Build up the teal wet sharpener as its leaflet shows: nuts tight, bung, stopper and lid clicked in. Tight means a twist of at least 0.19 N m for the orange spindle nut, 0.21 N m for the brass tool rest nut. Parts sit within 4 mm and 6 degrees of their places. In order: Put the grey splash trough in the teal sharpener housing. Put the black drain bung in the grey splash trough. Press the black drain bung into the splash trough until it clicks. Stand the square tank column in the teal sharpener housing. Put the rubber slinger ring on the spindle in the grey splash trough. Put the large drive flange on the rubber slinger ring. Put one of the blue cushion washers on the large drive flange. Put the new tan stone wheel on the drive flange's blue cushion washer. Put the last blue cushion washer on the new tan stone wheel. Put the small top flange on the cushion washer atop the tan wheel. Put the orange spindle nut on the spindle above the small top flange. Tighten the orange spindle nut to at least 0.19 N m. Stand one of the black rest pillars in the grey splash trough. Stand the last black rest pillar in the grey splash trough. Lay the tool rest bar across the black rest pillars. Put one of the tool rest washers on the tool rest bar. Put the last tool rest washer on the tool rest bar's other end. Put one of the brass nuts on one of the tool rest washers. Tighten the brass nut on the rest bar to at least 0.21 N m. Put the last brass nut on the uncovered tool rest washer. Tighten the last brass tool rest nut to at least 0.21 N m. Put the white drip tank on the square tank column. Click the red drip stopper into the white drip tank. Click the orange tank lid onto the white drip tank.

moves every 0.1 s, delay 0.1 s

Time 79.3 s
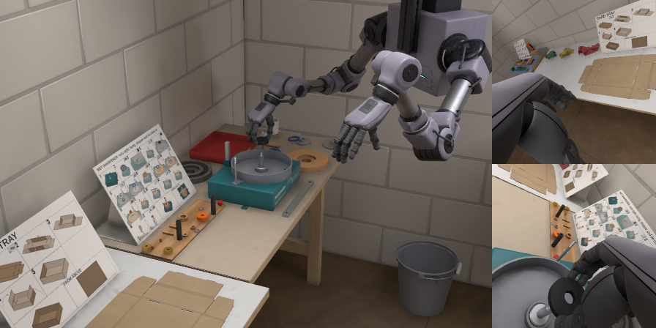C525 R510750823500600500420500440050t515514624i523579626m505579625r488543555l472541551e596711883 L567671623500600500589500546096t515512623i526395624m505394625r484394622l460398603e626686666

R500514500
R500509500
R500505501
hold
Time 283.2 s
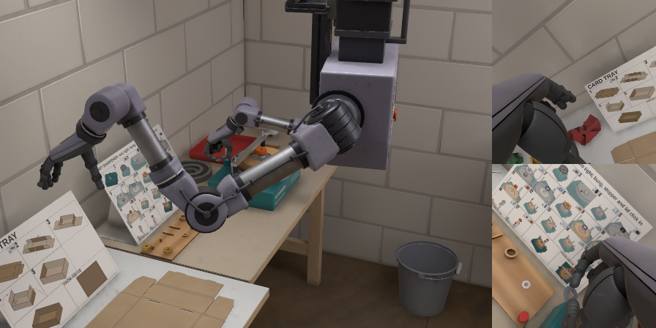C525 R472753797501600500402501517006t515530608i522559609m505544564r488541558l473539553e571713763 L403671581500600500597500478096t515512623i526395624m505394625r484394622l460398603e475685576

R522483545500507500500
R523487546500507500500
R525489546500507500500
R526491546500507500500
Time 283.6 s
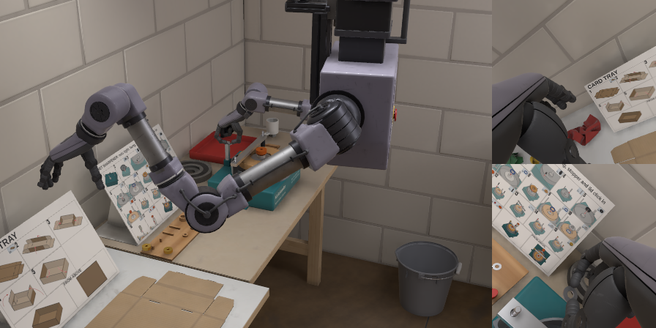C525 R482747816501600499404501527006t515530608i522559609m505544564r488541558l473539553e578700776 L403671581500600500597500478096t515512623i526395624m505394625r484394622l460398603e475685576

R527492547500508500500
R528493545501508500500
R529493544501508499500
R531495544501509499500
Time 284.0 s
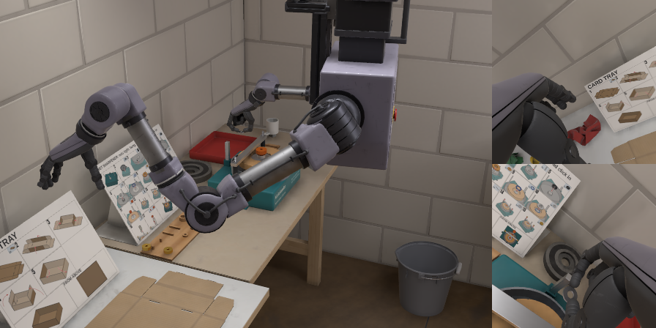C525 R494744836502600500408502538006t515530608i522559609m505544564r488541558l473539553e584687784 L403671581500600500597500478096t515512623i526395624m505394625r484394622l460398603e475685576

R531496544501509500500
R533499542501510500500
R533504539500510500500
R527512531500510501500
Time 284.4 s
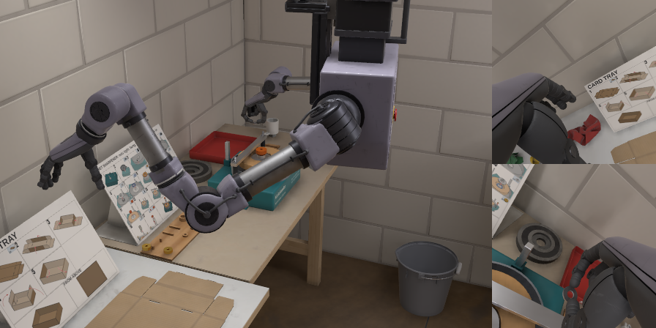C525 R507744854502600500414502551006t515530608i522559609m505544564r488541558l473539553e585680787 L403671581500600500597500478096t515512623i526395624m505394625r484394622l460398603e475685576

R517519519501508501500
R510522509501505501500
R503517503
R500510500t503504498m500501500r500501500l500501499
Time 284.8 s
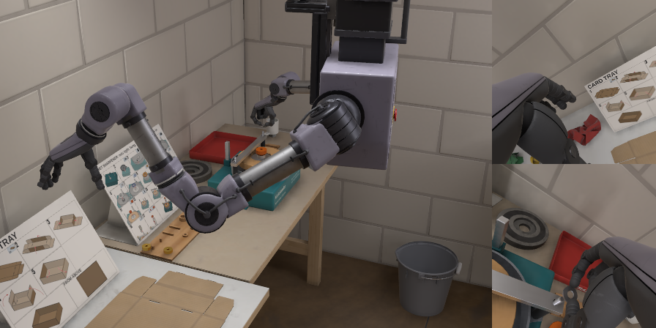C525 R512752860500600500418500558006t515530608i522559609m505544564r488541558l473539553e583685785 L403671581500600500597500478096t515512623i526395624m505394625r484394622l460398603e475686576

hold
hold
hold
hold
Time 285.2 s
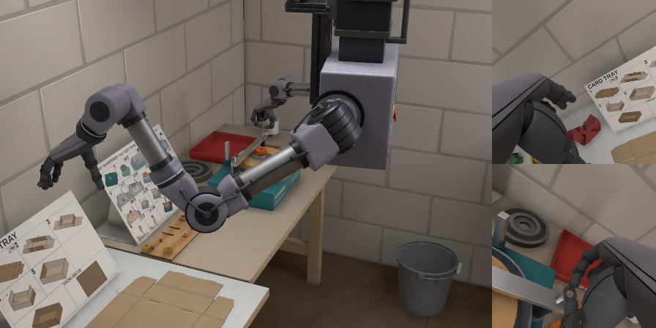C525 R512752860500600500418500558007t517529608i522559609m505545564r488542558l472540552e582686784 L403671581500600500597500478096t515512623i526395624m505394625r484394622l460398603e475686576

R500503501
R499507502
R499509502
R499509500
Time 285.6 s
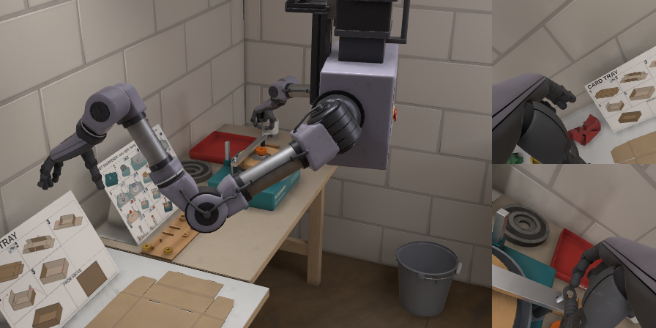C525 R512755860500600500418500558007t517529608i522559609m505545564r488542558l472540552e580688783 L403671581500600500597500478096t515512623i526395624m505394625r484394622l460398603e475686576

R500508500
R500507500
R500507500
R500507500
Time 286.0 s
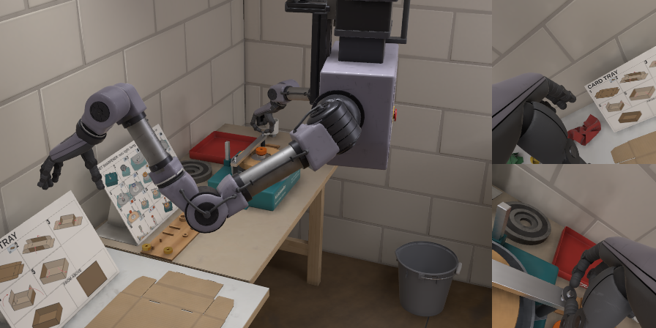C525 R512758860500600500418500558007t517529608i522559609m505545564r488542558l472540552e578690782 L403671581500600500597500478096t515512623i526395624m505394625r484394622l460398603e475686576

R500508500
R500508500
hold
Rt500505498
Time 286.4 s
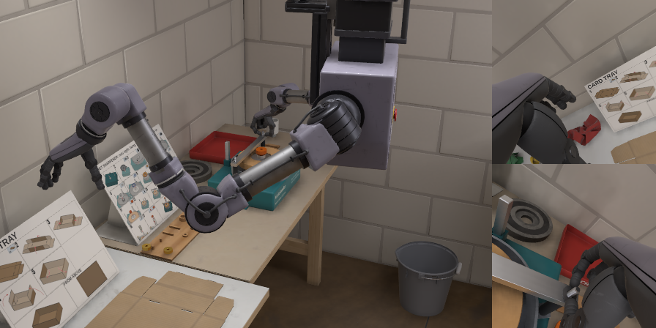C525 R512761860500600500418500558007t517529608i522559609m505545564r488542558l472540552e576692782 L403671581500600500597500478096t515512623i526395624m505394625r484394622l460398603e475686576

hold
hold
hold
hold
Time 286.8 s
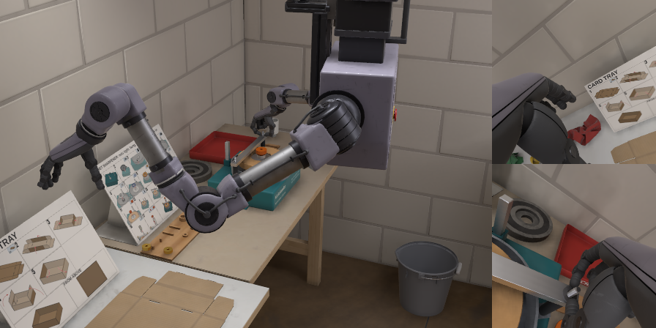C525 R512761860500600500418500558007t515530608i522559609m505545564r488542558l472540552e576692782 L403671581500600500597500478096t515512623i526395624m505394625r484394622l460398603e475686576

R501500501
hold
hold
hold
Rt501503499i500497499
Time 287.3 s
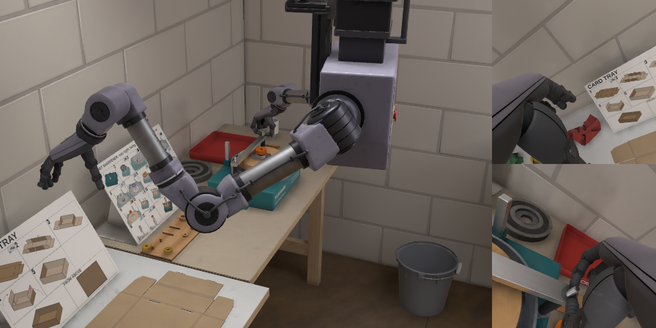C525 R512761860500600500418500558006t516530608i522559609m505545564r488542558l472540552e576692782 L403671581500600500597500478096t515512623i526395624m505394625r484394622l460398603e475686576

Rt500501500i500499500
Rt500499500i500501500
hold
Rt500498500i500502500
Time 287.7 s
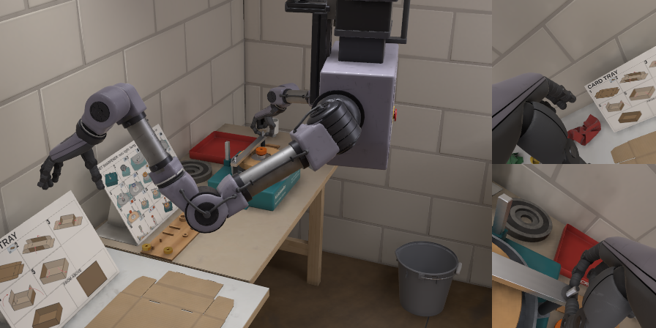C525 R512761860500600500418500558007t516530608i522559609m505545564r488542558l472540552e576692782 L403671581500600500597500478096t515512623i526395624m505394625r484394622l460398603e475686576

Rt500496500i501505500m500499504r500499503l500499503
Rt500493500i501508500m500500506r500499505l500499505
Rt500495500i501508500m500500506r500498506l500498505
Rm500500506r500499505l500499504
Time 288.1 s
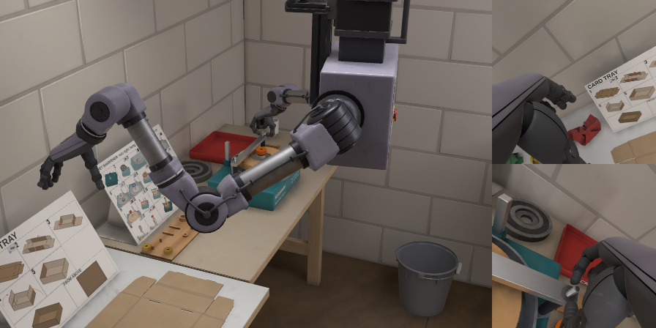C525 R512761860500600500418500558017t516524608i523567609m505544570r489541562l473538556e576692782 L403671581500600500597500478096t515512623i526395624m505394625r484394622l460398603e475686576

Rl500499503
R500498500r500500502
R500491500
R499483500m500500501
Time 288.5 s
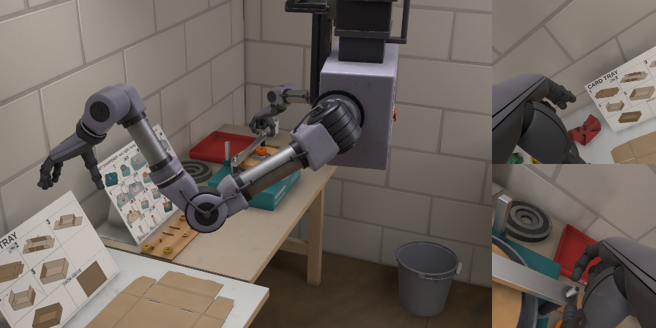C525 R512759860500600500418500558018t516523608i523569609m505544574r489540565l473537559e577691782 L403671581500600500597500478096t515512623i526395624m505394625r484394622l460398603e475686576

R495478497499499499500
R489477491499497499500
R478483480499495499500
R468491469499493499500
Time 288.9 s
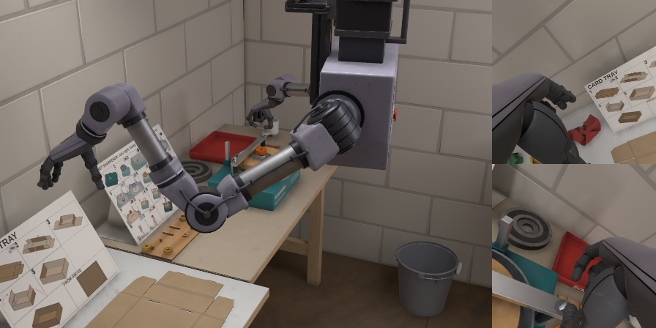C525 R507750856502600500416501554018t516523608i523569609m505544574r489540566l473537559e580687784 L403671581500600500597500478096t515512623i526395624m505394625r484394622l460398603e475685576

R461499462499493500500
R460503460500494501500
R462505459500495501500
R465507459499495501500
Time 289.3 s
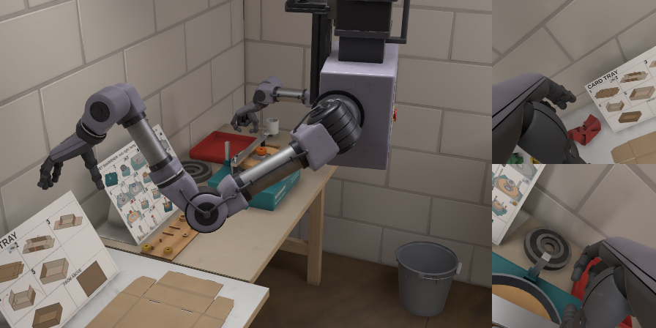C525 R491751839501600500411501547018t516523608i523569609m505544574r489540566l473537559e576696779 L403671581500600500597500478096t515512623i526395624m505394625r484394622l460398603e475686576

R465508458499495501500
R466509457499495501500
R467510455499495501500
R469512457499496500500
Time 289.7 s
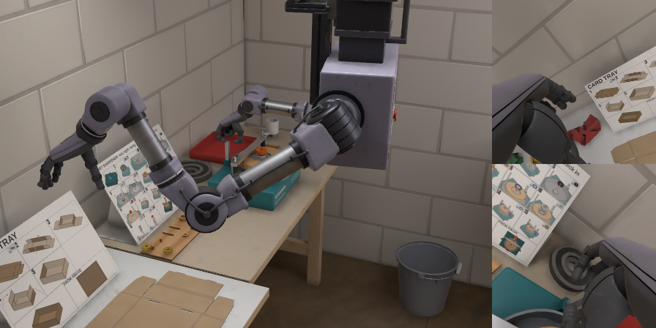C525 R477755821500600498408501540018t516523608i523569609m505544574r489540566l473537559e569706770 L403671581500600500597500478096t515512623i526395624m505394625r484394622l460398603e475686576

R470517457499496500500
R471522458499497500500
R475527459500497500500
R477532461500497500500
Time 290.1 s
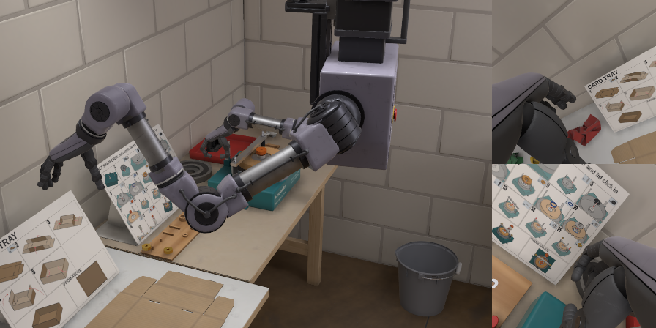C525 R465764803500600498407501535018t516523608i523569609m505544574r489540566l473537559e558716756 L403671581500600500597500478096t515512623i526395624m505394625r484394622l460398603e475686576

R480537464501497500500
R482539467501497500500
R484539470501497500500
R485536474501497500500
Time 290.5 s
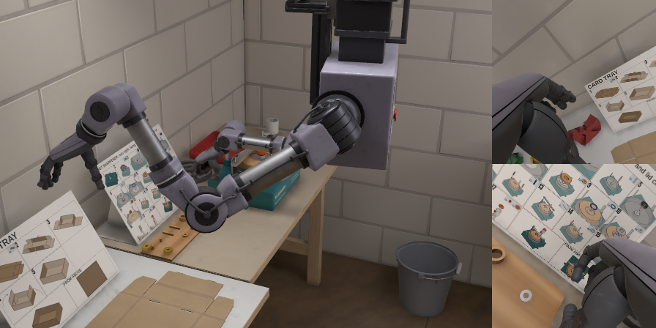C525 R457780788501600498405501531018t516523608i523569609m505544574r489540566l473537559e550722742 L403671581500600500597500478096t515512623i526395624m505394625r484394622l460398603e475686576

R489528481501498501500
R493518488501499501500
R497510494
hold
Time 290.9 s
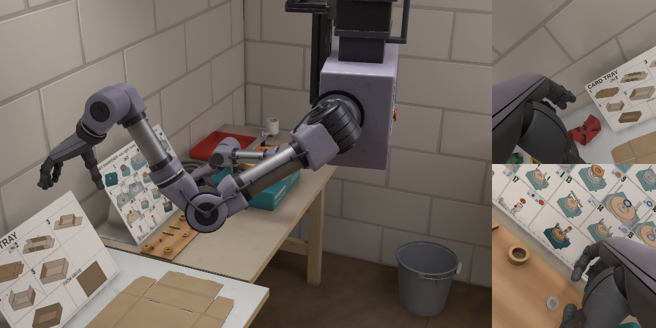C525 R454789782500600500404500529018t516523608i523569609m505544574r489540566l473537559e545723737 L403671581500600500597500478096t515512623i526395624m505394625r484394622l460398603e475686576

hold
hold
R501508501
R501515501
R500519500
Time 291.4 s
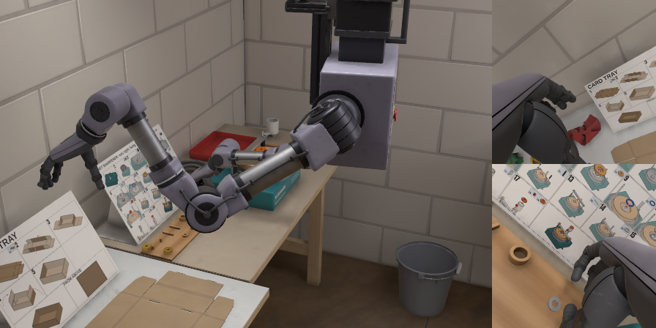C525 R454792783500600500404500529018t516523608i523569609m505544574r489540566l473537559e544722737 L403671581500600500597500478096t515512623i526395624m505394625r484394622l460398603e475686576

R500519500
R500518500
R500515501
R500511500
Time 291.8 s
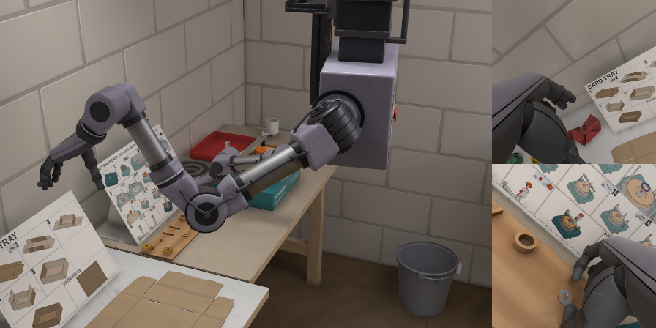C525 R454799782500600499404500529018t516523608i523569609m505544574r489540566l473537559e540721736 L403671581500600500597500478096t515512623i526395624m505394625r484394622l460398603e475686576

R500507500
hold
hold
hold
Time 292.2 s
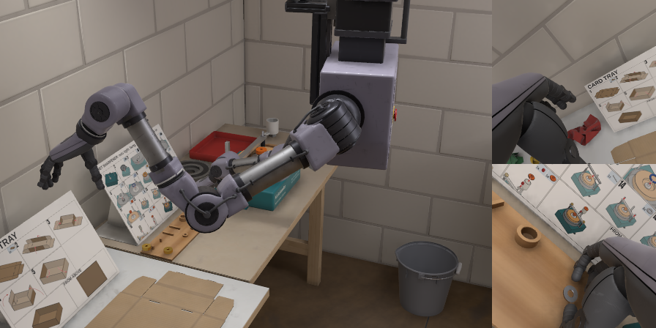C525 R454801783500600500404500529018t516524608i523569609m505544574r489540566l473537559e539720736 L403671581500600500597500478096t515512623i526395624m505394625r484394622l460398603e475686576

hold
Rt499501501
R501501500
R501502500i500500501
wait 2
Rt500503500i500497500
Rt500504500i499495500
hold
R501502499t500503500i500495500
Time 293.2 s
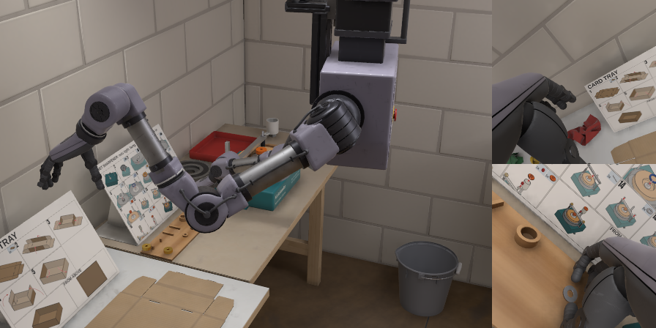C525 R454801783500600500404500529012t515527608i522564609m505544574r489540566l473537559e539720736 L403671581500600500597500478096t515512623i526395624m505394625r484394622l460398603e475686576

Ri500496500
Ri500496500
Rt500502500i500496500
Rt500503501i500496501
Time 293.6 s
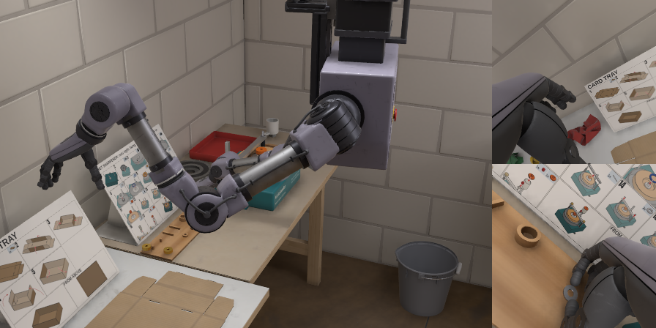C525 R454801783500600500404500529008t515529608i522560609m505544574r489540566l473537559e539720736 L403671581500600500597500478096t515512623i526395624m505394625r484394622l460398603e475686576

Rt500504501i500496501
Rt500501500i500499500
Rt501503499i500498498m500500498r500500498l500501499
Rt501504498i500497497m500500497r500500497l500500497
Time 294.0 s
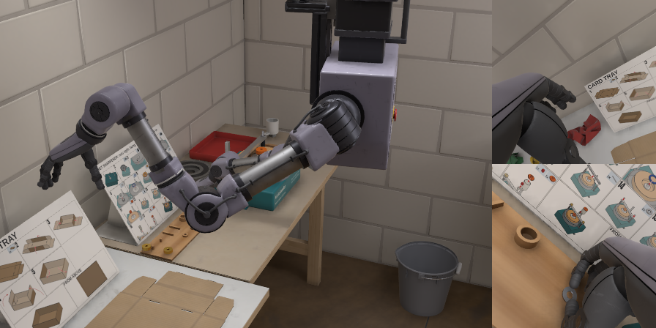C525 R454801783500600500404500529007t515530608i522559610m505544574r489540565l473537559e539720736 L403671581500600500597500478096t515512623i526395624m505394625r484394622l460398603e475686576

Rt501505499i500495498m500500497
Rm500500497r500500497l500500498
Rm500500497r500500497l500500498
hold
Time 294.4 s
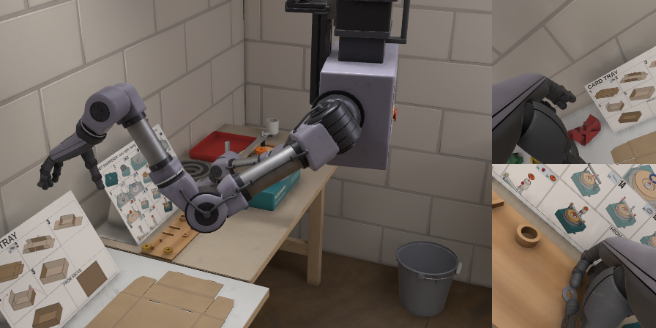C525 R454801783500600500404500529006t515530608i522558609m505544571r489540562l473538556e539720736 L403671581500600500597500478096t515512623i526395624m505394625r484394622l460398603e475686576

R501500499m500500497r500500497l500500498
R501496499
R501492500t501505498m500500497r500501498l500501498
R500489501501499500500
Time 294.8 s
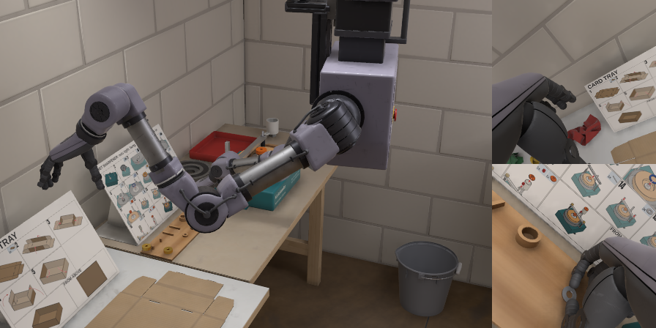C525 R454800782500600500404500529006t515530609i522558610m505544567r489540559l473538554e540721736 L403671581500600500597500478096t515512623i526395624m505394625r484394622l460398603e475686576

R501485501500497500500
R503479502500495500500m500501498r500501499l500501499
R508470504500493500500
R513462505500492500500
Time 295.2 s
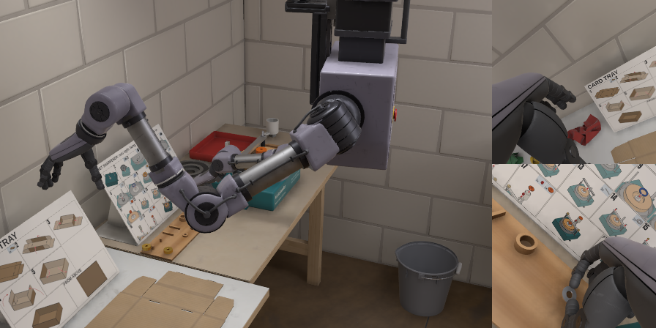C525 R455792783500600500403500524006t515530609i522558610m505545565r488542558l473539552e546722738 L403671581500600500597500478096t515512623i526395624m505394625r484394622l460398603e475685576

R518457506499491500500
R521455508499490500500
R523455510499491500500
R525455511499491499500
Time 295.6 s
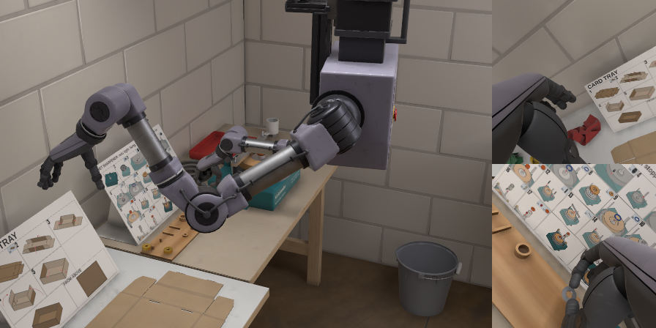C525 R463774786500600501401500511007t515530609i522558610m505545564r488542557l472539552e560721749 L403671581500600500597500478096t515512623i526395624m505394625r484394622l460398603e475685576

R525457512499491499500
R526459514499490499500
R529461517499489499500
R531466521499488500500
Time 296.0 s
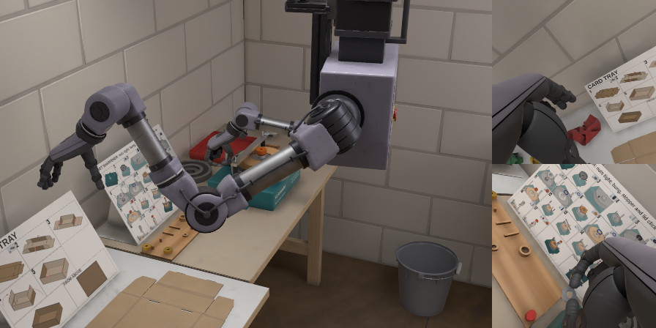C525 R474756791501600501400501497007t515530609i522558610m505545564r488542557l472539552e575710766 L403671581500600500597500478096t515512623i526395624m505394625r484394622l460398603e475685576

R528477520499488500500
R522492516499488500500
R513506509499491500500
R506513504
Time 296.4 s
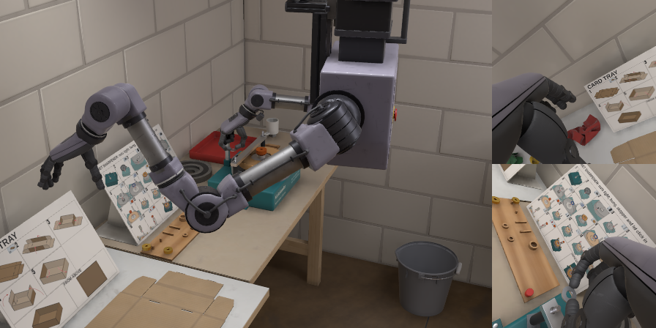C525 R484749799501600501402501480007t515530609i522558610m505545564r488542557l472539552e584697778 L403671581500600500597500478096t515512623i526395624m505394625r484394622l460398603e475685576

R502512501499499500500
hold
hold
hold
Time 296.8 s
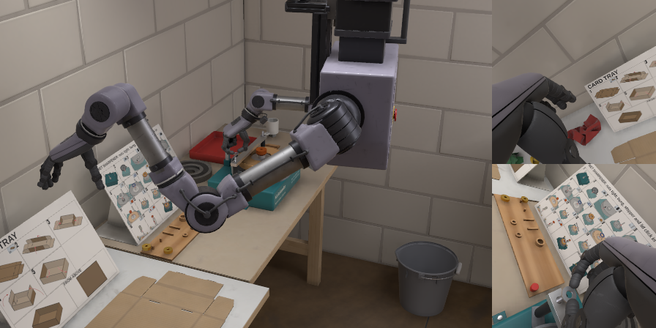C525 R485753799501600500403501478007t515530609i522558610m505545564r488542557l472539552e583698777 L403671581500600500597500478096t515512623i526395624m505394625r484394622l460398603e475685576

hold
hold
hold
R499499500
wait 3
